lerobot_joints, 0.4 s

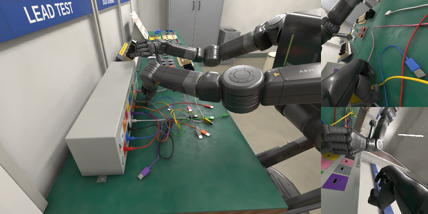R joints 54 38 -23 67 134 -56 -151, 681 -245 199, 91 42 -6, -38 87 32, 10, tips 17 29 107, 18 65 108, 6 44 74, -10 41 66, -22 39 59. L joints 83 -11 -81 34 102 -53 -78, 612 -166 4, 33 -8 -94, 24 97 0, 16, tips 17 -23 108, 17 -64 108, 7 -43 75, -10 -40 66, -22 -39 60. Torso joints 221. Base. Camera 569 512 431, -2 -83 -56, -100 4 -2
{"right_j1.pos": 53.7, "right_j2.pos": 37.9, "right_j3.pos": -23.4, "right_j4.pos": 66.6, "right_j5.pos": 134.4, "right_j6.pos": -56.5, "right_j7.pos": -151.0, "right_grip.pos": 11, "right_thumb_x.pos": 17.3, "right_thumb_y.pos": 29.1, "right_thumb_z.pos": 106.8, "right_index_x.pos": 17.6, "right_index_y.pos": 64.9, "right_index_z.pos": 107.8, "right_middle_x.pos": 6.3, "right_middle_y.pos": 43.7, "right_middle_z.pos": 73.8, "right_ring_x.pos": -9.9, "right_ring_y.pos": 40.7, "right_ring_z.pos": 65.5, "right_little_x.pos": -21.7, "right_little_y.pos": 39.4, "right_little_z.pos": 59.1, "left_j1.pos": 82.8, "left_j2.pos": -10.5, "left_j3.pos": -80.7, "left_j4.pos": 33.6, "left_j5.pos": 101.6, "left_j6.pos": -53.2, "left_j7.pos": -77.7, "left_grip.pos": 17, "left_thumb_x.pos": 16.8, "left_thumb_y.pos": -22.7, "left_thumb_z.pos": 107.8, "left_index_x.pos": 17.5, "left_index_y.pos": -64.5, "left_index_z.pos": 108.0, "left_middle_x.pos": 6.6, "left_middle_y.pos": -43.4, "left_middle_z.pos": 74.6, "left_ring_x.pos": -9.9, "left_ring_y.pos": -40.4, "left_ring_z.pos": 66.0, "left_little_x.pos": -21.5, "left_little_y.pos": -39.2, "left_little_z.pos": 60.0, "t1.pos": 221.1, "forward.pos": 0.0, "left.pos": 0.0, "turn_left.pos": 0.0}

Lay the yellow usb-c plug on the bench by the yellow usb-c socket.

{"right_j1.pos": 53.6, "right_j2.pos": 38.0, "right_j3.pos": -23.3, "right_j4.pos": 66.8, "right_j5.pos": 134.5, "right_j6.pos": -56.5, "right_j7.pos": -151.0, "right_grip.pos": 11, "right_thumb_x.pos": 17.3, "right_thumb_y.pos": 29.2, "right_thumb_z.pos": 106.8, "right_index_x.pos": 17.5, "right_index_y.pos": 64.5, "right_index_z.pos": 107.2, "right_middle_x.pos": 6.7, "right_middle_y.pos": 43.3, "right_middle_z.pos": 73.6, "right_ring_x.pos": -9.9, "right_ring_y.pos": 40.7, "right_ring_z.pos": 65.6, "right_little_x.pos": -21.5, "right_little_y.pos": 39.4, "right_little_z.pos": 59.2, "left_j1.pos": 83.5, "left_j2.pos": -4.1, "left_j3.pos": -81.0, "left_j4.pos": 45.8, "left_j5.pos": 99.3, "left_j6.pos": -51.1, "left_j7.pos": -75.4, "left_grip.pos": 7, "left_thumb_x.pos": 17.8, "left_thumb_y.pos": -30.0, "left_thumb_z.pos": 106.4, "left_index_x.pos": 17.4, "left_index_y.pos": -61.5, "left_index_z.pos": 107.9, "left_middle_x.pos": 6.6, "left_middle_y.pos": -43.4, "left_middle_z.pos": 74.7, "left_ring_x.pos": -9.9, "left_ring_y.pos": -40.4, "left_ring_z.pos": 66.1, "left_little_x.pos": -21.3, "left_little_y.pos": -39.2, "left_little_z.pos": 60.0, "t1.pos": 221.2, "forward.pos": 0.1, "left.pos": 0.0, "turn_left.pos": 0.0}
